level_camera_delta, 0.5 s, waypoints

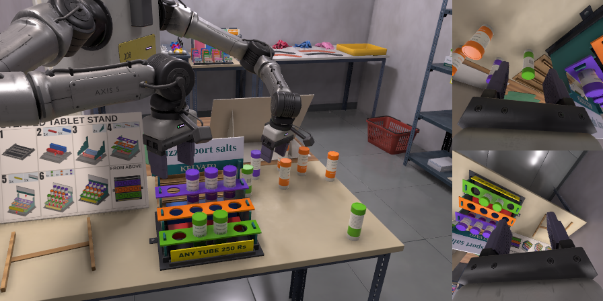R -100 334 651, 0 100 0, -63 0 -78, 60. L 158 506 1064, -13 98 12, -72 -1 -69, 59. Base. Camera 695, 1 42 91, 100 -2 0

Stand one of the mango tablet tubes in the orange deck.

R500500500 L562546611500445500500 B500500500
